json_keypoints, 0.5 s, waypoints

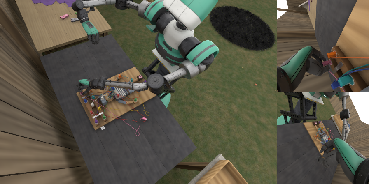R 454 -345 224, 19 8 -98, -39 92 0, 11, tips 22 31 124, 21 63 126, 5 50 120, -9 33 67, -20 34 60. L 680 -126 53, 70 2 -71, -2 100 1, 10, tips 22 -27 125, 21 -61 127, 5 -44 114, -9 -33 67, -20 -34 60. Base. Camera 671 409 928, -34 -33 -88, -83 55 12
{"right": {"points": [430.8, -354.8, 341.9, 459.5, -359.1, 224.5, 447.5, -330.6, 224.5], "thumb": [22.1, 30.8, 124.5], "index": [21.1, 63.3, 125.8], "middle": [4.8, 50.4, 119.9], "ring": [-9.1, 32.6, 66.9], "little": [-19.7, 34.1, 60.1]}, "left": {"points": [595.4, -128.1, 137.8, 679.5, -110.6, 52.7, 680.1, -140.8, 52.5], "thumb": [22.4, -27.3, 125.0], "index": [20.7, -61.5, 126.8], "middle": [5.0, -43.7, 114.5], "ring": [-8.9, -32.9, 66.9], "little": [-19.6, -34.5, 60.2]}, "base": [0.0, 0.0, 0.000]}

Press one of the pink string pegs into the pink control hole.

{"right": {"points": [431.4, -354.8, 341.6, 460.2, -359.3, 224.2, 448.0, -330.4, 224.2], "thumb": [22.0, 30.9, 124.5], "middle": [4.7, 50.2, 120.3], "ring": [-9.4, 32.5, 66.8], "little": [-19.1, 34.2, 60.2]}, "left": {"points": [596.6, -129.1, 128.8, 680.5, -110.6, 43.4, 681.2, -142.5, 43.2], "thumb": [22.2, -27.6, 125.0], "index": [20.8, -60.1, 124.9], "middle": [3.8, -47.1, 119.9], "ring": [-8.8, -32.9, 67.5], "little": [-19.1, -34.5, 60.2]}}
